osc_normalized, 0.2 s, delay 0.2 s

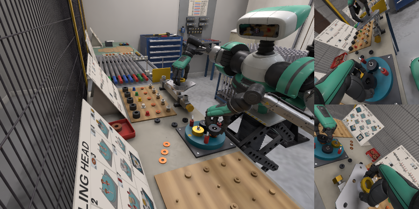R 406 -167 155, 0 1 -100, 90 44 0, 39, tips 15 19 124, 24 73 125, 6 74 125, -10 43 55, -22 42 51. L 399 144 66, 0 0 -100, -49 87 0, 28, tips 15 -17 124, 15 -74 125, 6 -44 63, -10 -42 56, -22 -42 51. Base. Camera 807 591 480, -29 -83 -48, -95 32 1

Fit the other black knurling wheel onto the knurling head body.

[0.000, 0.000, 0.000, 0.000, 0.000, 0.000, 0.49, 0.000, 0.000, 0.000, 0.000, 0.000, 0.000, 0.000, 0.000, 0.000, 0.000, 0.000, 0.000, 0.000, 0.000, 0.000, 0.003, 0.000, -0.030, 0.000, 0.000, 0.000, 0.73, 0.000, 0.000, 0.000, 0.000, 0.000, 0.000, 0.000, 0.000, 0.000, 0.000, 0.000, 0.000, 0.000, 0.000, 0.000, 0.000, 0.000, 0.000]
